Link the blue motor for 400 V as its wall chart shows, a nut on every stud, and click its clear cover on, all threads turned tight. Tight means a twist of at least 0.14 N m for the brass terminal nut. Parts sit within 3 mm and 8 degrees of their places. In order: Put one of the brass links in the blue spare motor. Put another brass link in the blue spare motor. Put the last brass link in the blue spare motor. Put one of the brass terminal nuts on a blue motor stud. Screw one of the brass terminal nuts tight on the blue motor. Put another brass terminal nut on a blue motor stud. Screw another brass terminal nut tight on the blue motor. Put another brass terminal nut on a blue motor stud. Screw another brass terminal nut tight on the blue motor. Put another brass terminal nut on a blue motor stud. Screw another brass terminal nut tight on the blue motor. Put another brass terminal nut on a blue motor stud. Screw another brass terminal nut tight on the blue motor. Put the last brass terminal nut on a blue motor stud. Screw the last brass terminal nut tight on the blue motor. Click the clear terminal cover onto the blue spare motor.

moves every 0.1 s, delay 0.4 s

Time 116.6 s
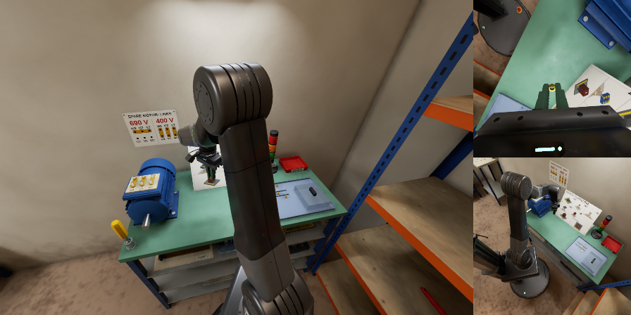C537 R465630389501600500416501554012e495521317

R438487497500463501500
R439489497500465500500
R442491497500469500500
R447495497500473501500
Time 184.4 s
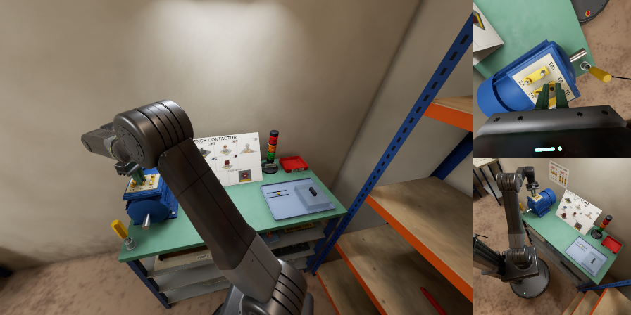C537 R397626376500600500473500404012e461536317

hold
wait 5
R501499499500496500500
R501499499500476500500
R501499499500454500500
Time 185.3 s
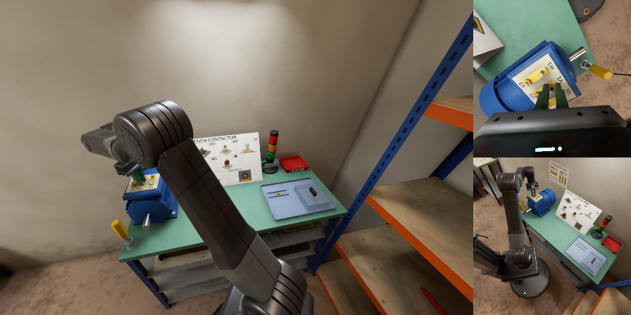C536 R397626376500600500472500404016e461536317

R501499500500443500500
R501499500500441500500
R501499500500441500500
R501500499500441500500
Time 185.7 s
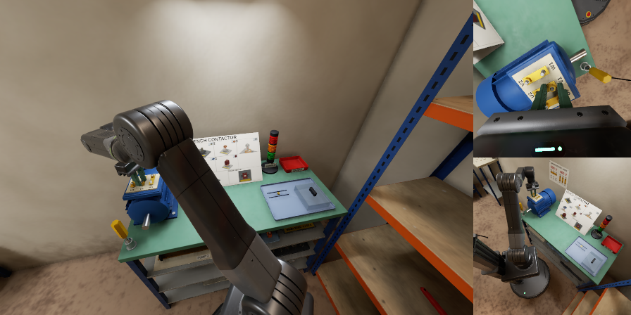C536 R397626376500600500496500400021e461536317

R501500499500441500500
R501499500500441500500
R502499500500442500500
R502499500500442500500
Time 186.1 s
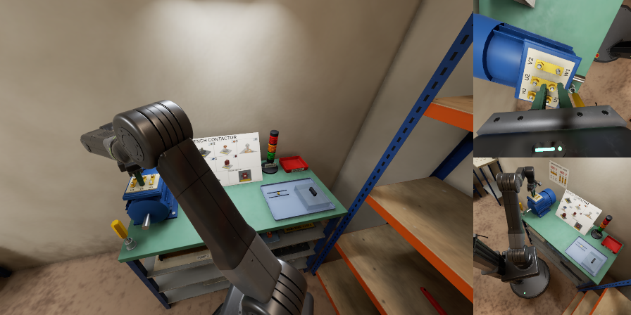C537 R397626376500600500574500433021e461536316

R501500499499441500500
R501500499499441500500
R501500500500441500500
R501499500500441500500
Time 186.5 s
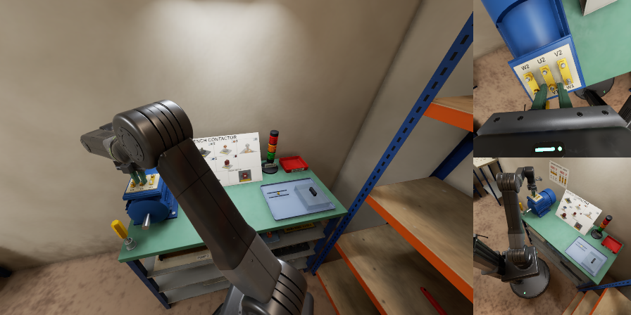C537 R397626376500600501600500502021e461536316

R501499500500441500500
R501500500500441500500
R501499499500441500500
R501499499500441500500
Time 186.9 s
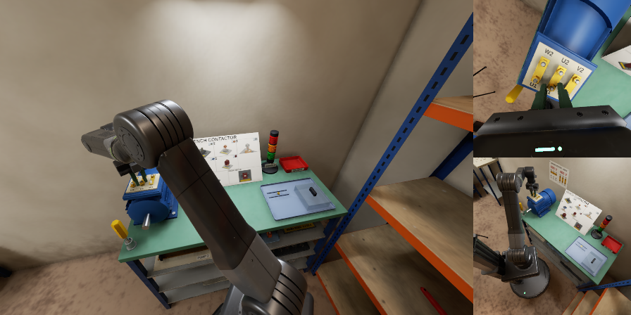C537 R397626376500600500563500578021e461536317

R501499500500441501500
R501500500500441501500
R501500500500441500500
R501499499500441500500
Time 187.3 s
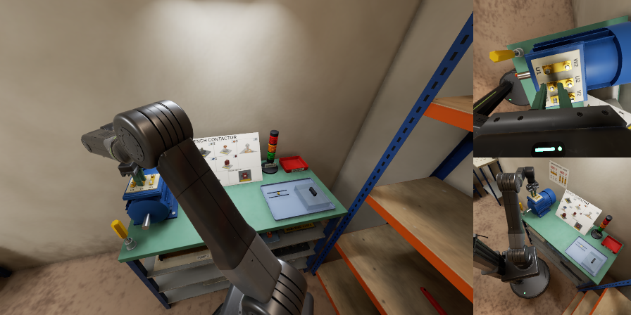C537 R397626376500600500480500598021e461536317

R501499499500442500500
R501499500500446500485
R501500500500465500500
hold
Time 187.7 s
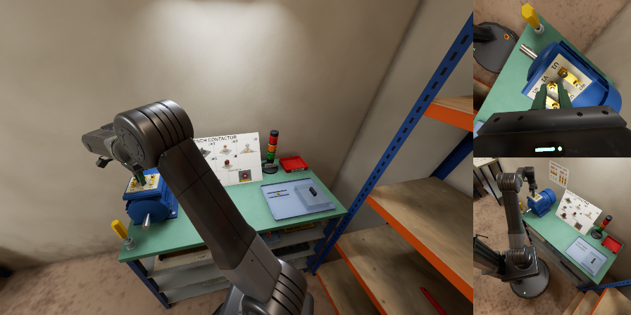C537 R397626376500600500407500538021e461536317

hold
R502499500500500500500
hold
R501499499500504500500
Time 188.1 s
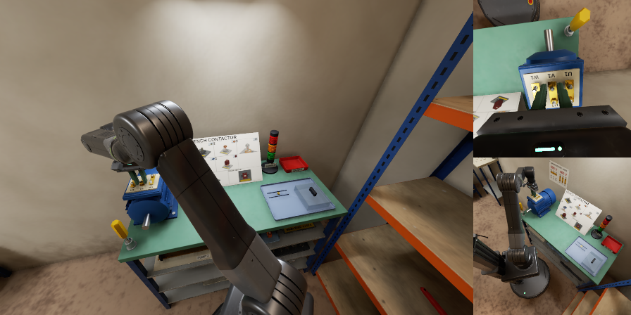C537 R397626376501600500403500476019e461536317

R501499499500524500500
R501499500501546500500
R501499500501557500500
R502499500500559500500
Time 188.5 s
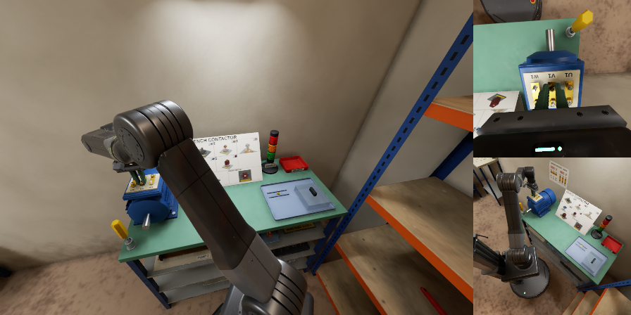C537 R397626376500600499403500476012e461536317

R502499500500559500500
R502499500500559500500
R501499500500559500500
R501499499500559500500
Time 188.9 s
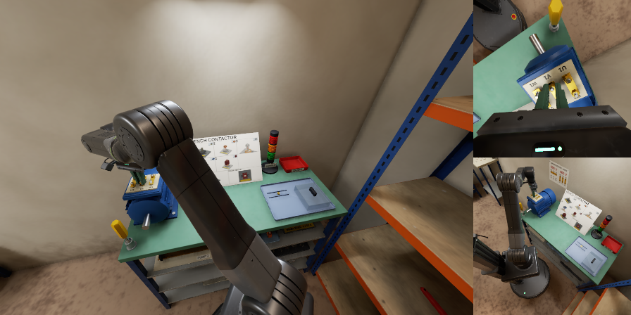C536 R397627376500600500405500531012e461536317

R501499499500558500500
R502499500500558500500
R502499500500559500500
R502499500500559500500
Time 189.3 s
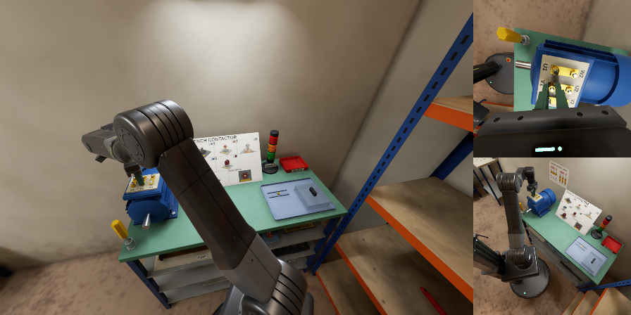C536 R397627376500600500463500593012e461536317

R502499499500559500500
R502499499500559500500
R502499499500559500500
R502499499500559500500
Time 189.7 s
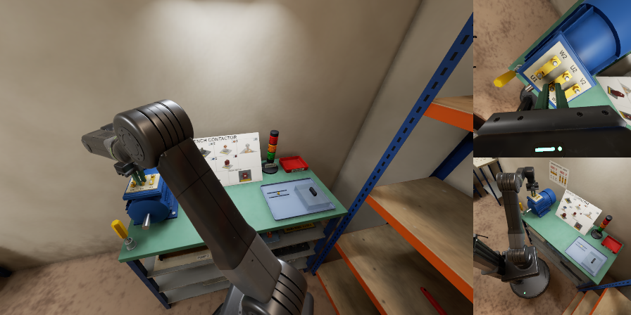C536 R397627376500600500547500588012e462536317

R502498500500559500500
R501498500500559500500
R501498500500559500500
R501498499500559500500
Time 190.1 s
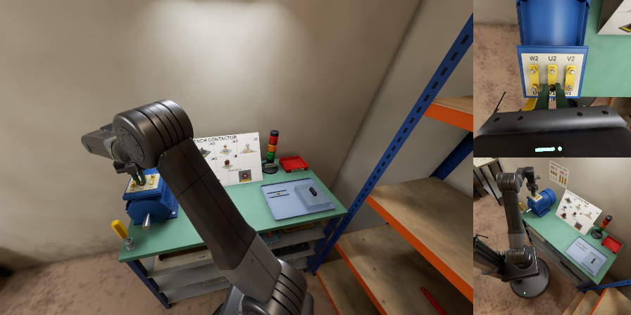C537 R397627376500600500600500510012e462536316

R501498499500559500500
R502498500500559500500
R502498500500559500500
R502498500500555500510
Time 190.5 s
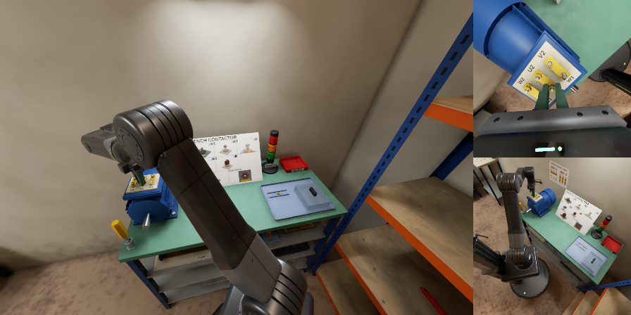C537 R397627376500600500571500430012e461536317

R501498499500535500509
hold
hold
R501500500500496500500
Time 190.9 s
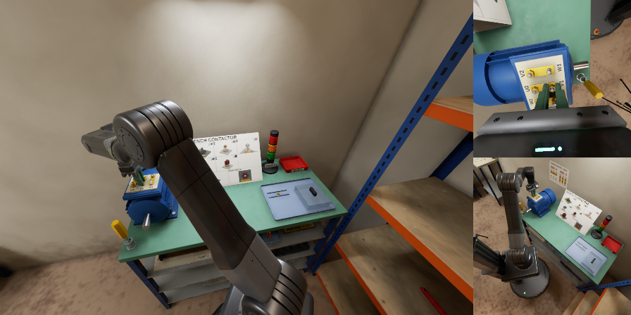C537 R397627376500600500493500400012e461536317

R501500500500476500500
R501500500500454500500
R501499500500443500500
R501500500500441500500
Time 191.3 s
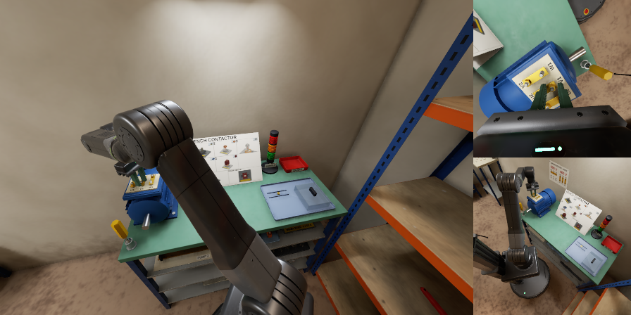C536 R397626376500600500472500404022e461536317

R501499499500441501500
R501499499500441501500
R501499500500441500500
R501500500500441499500
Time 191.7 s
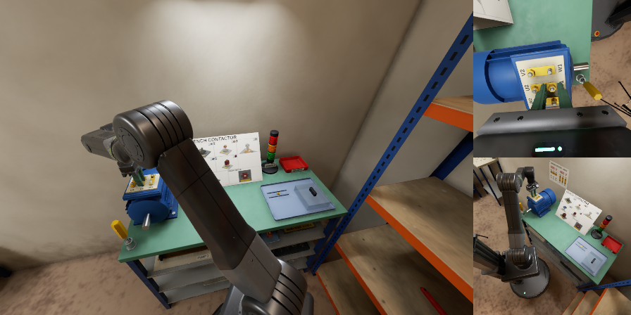C536 R397626376501600500528500404021e461536317

R501500499500441500500
R501499499500441500500
R502499500500441500500
R501500500500441500500
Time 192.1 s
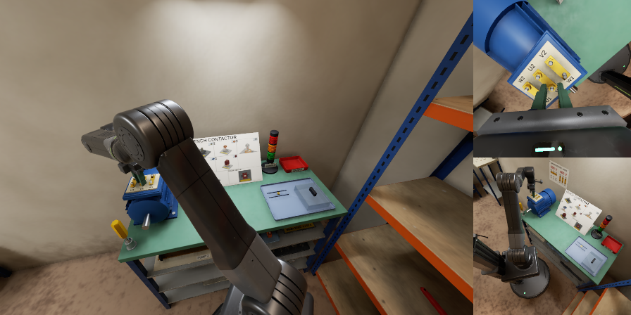C536 R397626376500600500592500460021e461536317

R501500500500442500500
R501499499500442500500
R501499499500441500500
R501499500500441500500
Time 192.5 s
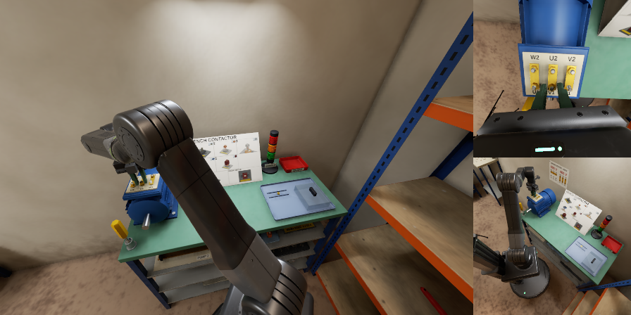C536 R397626376500600500590500545021e461536317

R501500500500441500500
R501500500500441500500
R501499499500441500500
R501499499500441500500
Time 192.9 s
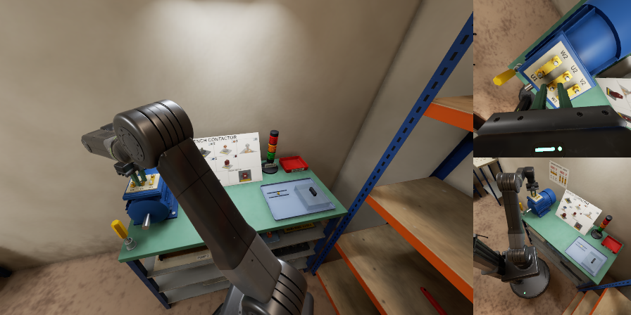C536 R397626376500600500513500599021e461536317

R501499500500441500500
R501499500500441500500
R501499500500441501500
R501499499500445501485
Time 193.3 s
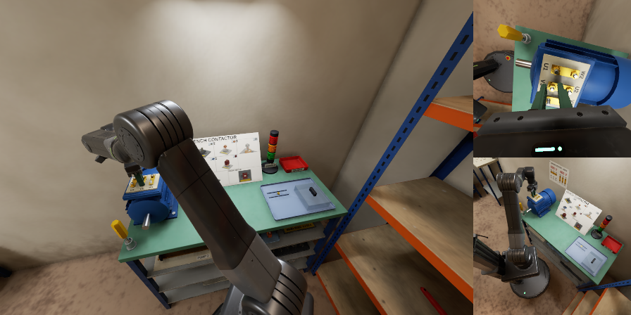C537 R397627376500600500432500574021e461536317

R501499500500466500500
R501500500500487500500
hold
hold
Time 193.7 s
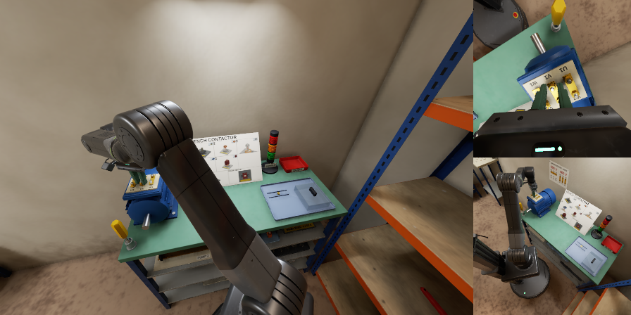C537 R397627376500600500400500506021e461536317

hold
hold
hold
R501499499500525500500
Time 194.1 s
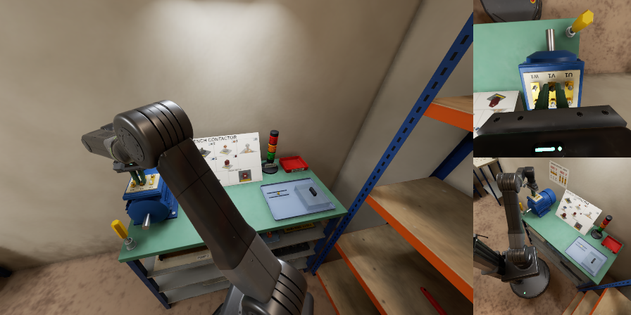C536 R397627376500600500403500475012e461536317

R501499499500549500500
R501499499500558500500
R502499499500558500500
R502499499500559500500
R501499500500559500500
R501499500500559500500
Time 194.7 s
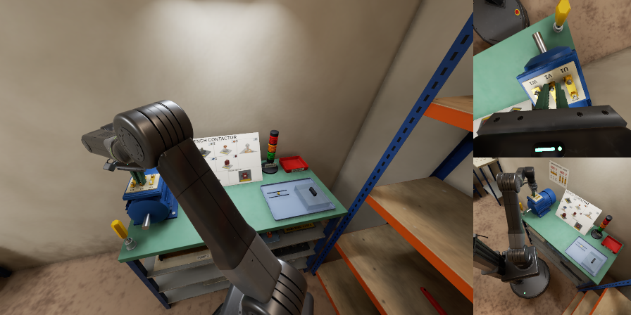C537 R397627376500600500405500531012e461536317

R501499500500559500500
R501499499500559500500
R501499499500559500500
R501499500500559500500
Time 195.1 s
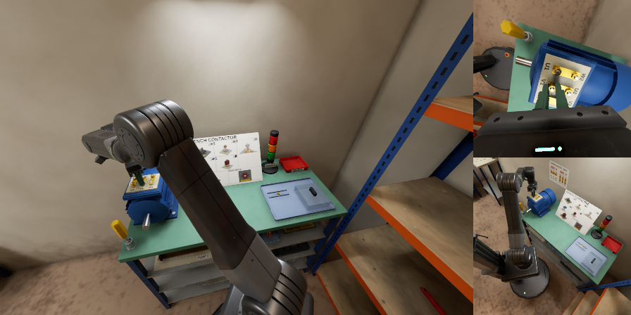C537 R397627376500600500453500588012e461536317

R501499500500559500500
R501499500500559500500
R501499500500559500500
R501499500500559500500
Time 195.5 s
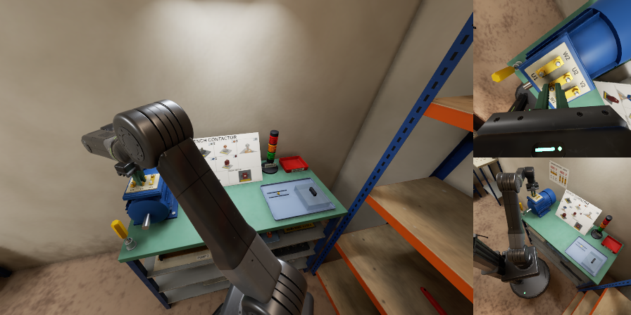C537 R397627376500600500547500588012e461536316

R501499500500558500500
R502499500500558500500
R502499500500559500500
R502499500500559500500
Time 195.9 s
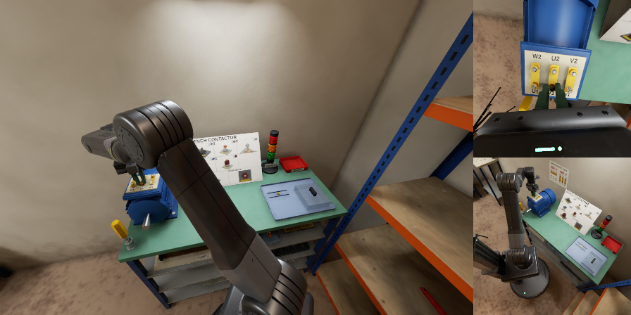C536 R397627376500600500595500531012e461536317

R502499500500559500500
R502499500500559500500
R502499500500559500500
R502499500500559500500
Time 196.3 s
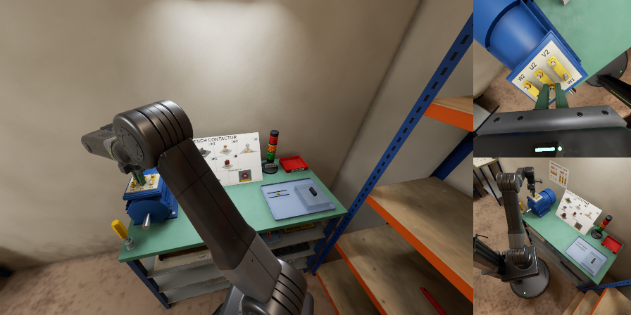C536 R397627376500600500579500438012e461536317

R502499499500555500510
R502499499500535500509
R502499499500513500500
hold
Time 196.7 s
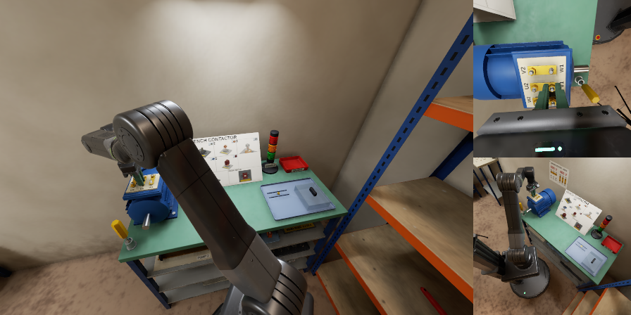C537 R397627376500600500503500400012e461536317

hold
R501499500
R500500500500496500500
R500500500500475500500
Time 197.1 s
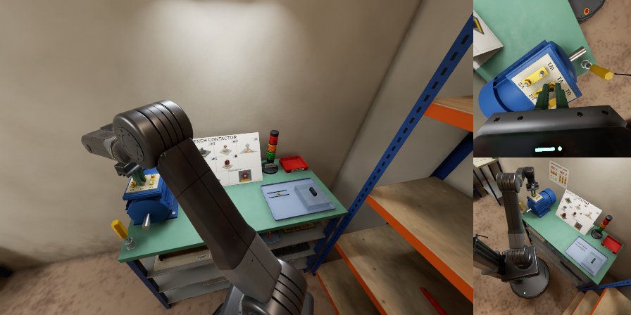C537 R398627376500600500472500404021e461536317

R501499500500452500500
R501499499500442500500
R501499499500440501500
R501499500500439501500
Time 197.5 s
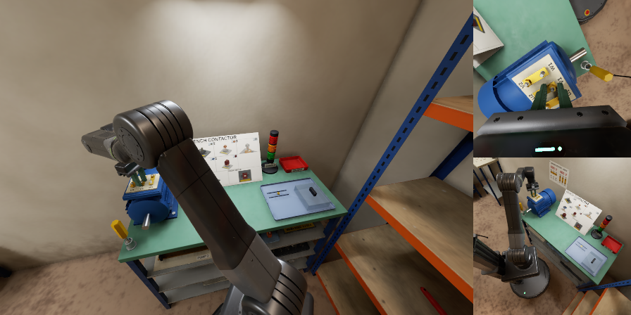C537 R397627376501600500487500401021e461536317

R501499500500439500500
R501500500500440500500
R501500499500440500500
R502500499500439500500
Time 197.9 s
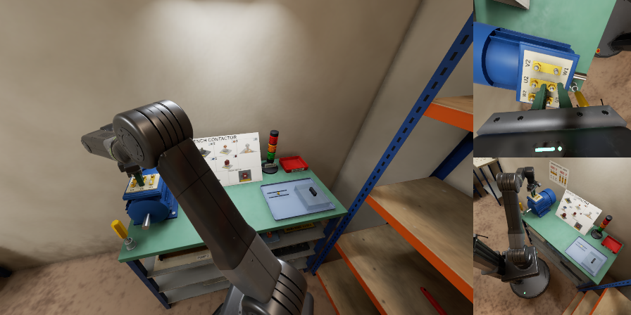C536 R397627376500600500568500427021e461536317

R501499499500439500500
R501499500500439500500
R501499500500440500500
R501500500500440500500
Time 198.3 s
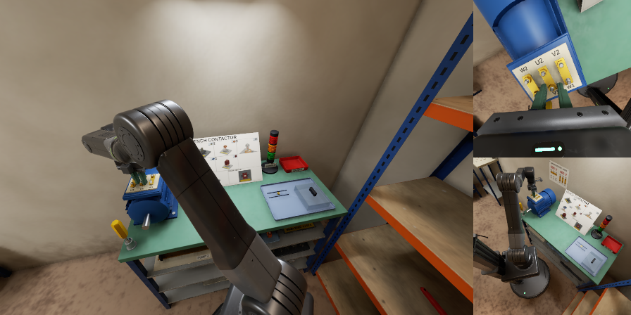C537 R397627376500600500600500508021e461536317

R501500500500443500485
R501499500500464500500
R501499499500487500500
hold
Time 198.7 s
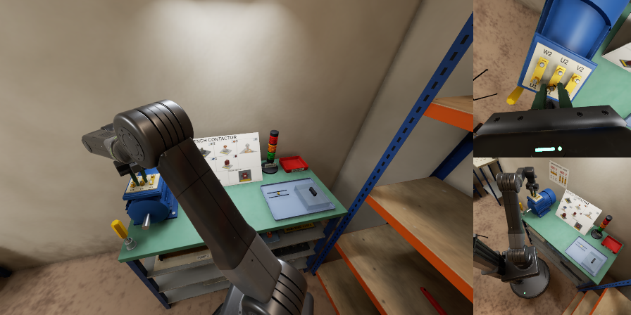C536 R397627376500600500557500582021e461536317

hold
hold
R501499500500504500500
R501499500500524500500
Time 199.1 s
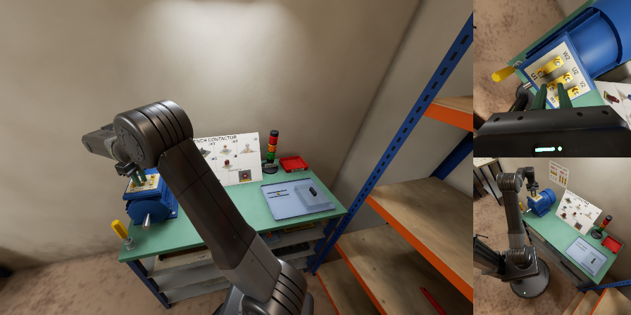C537 R397627376500600500527500596012e461536317

R501499500500545500500
R501499500501555500500
R501499500500557500500
R501499500500557500500
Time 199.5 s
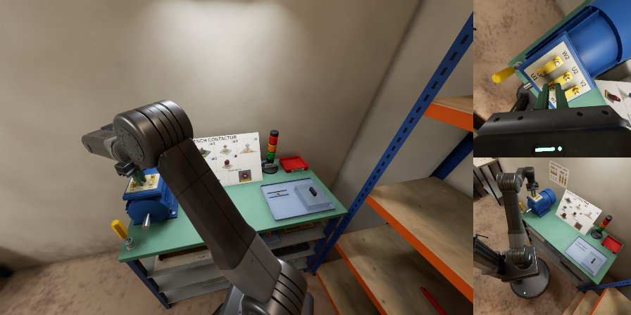C536 R397627376500600500541500591012e461536317

R501499500500557500500
R501499500500558500500
R501499500500558500500
R502499500500557500500
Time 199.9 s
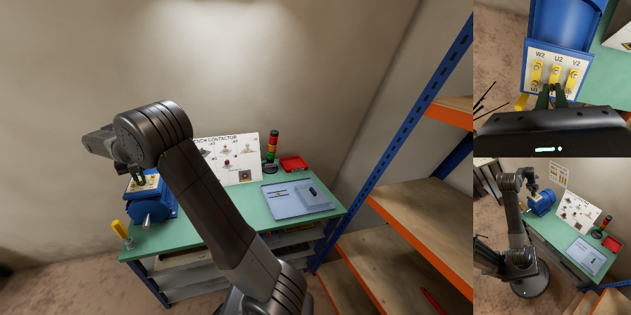C536 R397627376500600500595500531012e461536317

R502499500500557500500
R502499500500557500500
R502499500500558500500
R502499500500558500500
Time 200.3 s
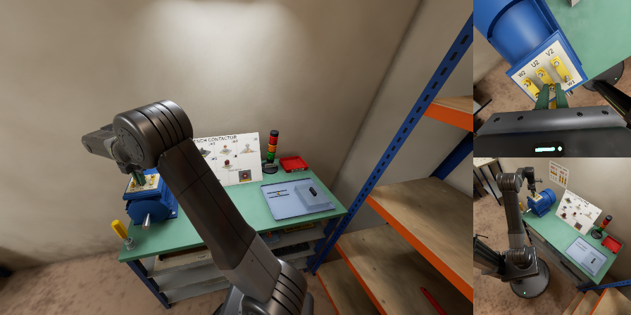C536 R397627376500600500591500458012e461536317

R502499500500555500500
R502499500500546500500
R502499499500534499500
R501499499500519500500
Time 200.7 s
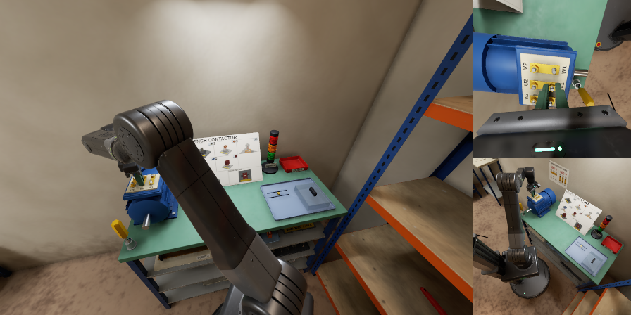C537 R397627376500600500519500402012e461536317

R501499500500508500500
hold
hold
R501499500500500500510
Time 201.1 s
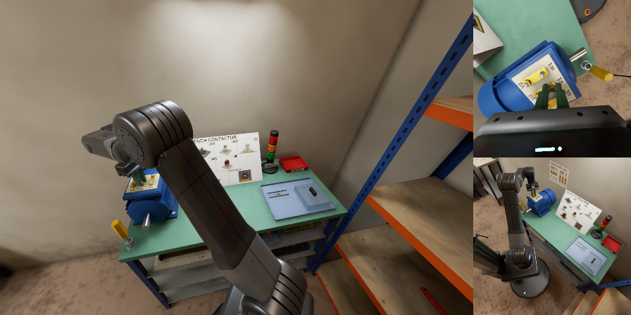C537 R397627376500600500471500404013e461536317

R501499500500500500508
hold
hold
hold
hold
